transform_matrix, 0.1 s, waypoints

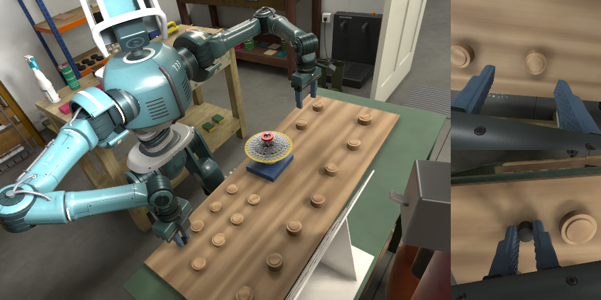R 356 -269 29, 1 1 -100, -16 99 1, 18. L 399 373 129, 1 0 -100, -14 -99 0, 71. Base. Camera 868 -501 774, -56 51 -65, 76 62 -17
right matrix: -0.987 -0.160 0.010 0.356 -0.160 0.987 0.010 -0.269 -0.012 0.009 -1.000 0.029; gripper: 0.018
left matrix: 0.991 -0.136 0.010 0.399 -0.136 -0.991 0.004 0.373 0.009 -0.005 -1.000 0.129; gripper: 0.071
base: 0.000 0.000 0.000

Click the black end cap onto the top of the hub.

right matrix: -0.987 -0.160 0.010 0.356 -0.160 0.987 0.010 -0.267 -0.012 0.008 -1.000 0.036; gripper: 0.009
left matrix: 0.991 -0.136 0.006 0.399 -0.136 -0.991 0.002 0.373 0.005 -0.003 -1.000 0.129
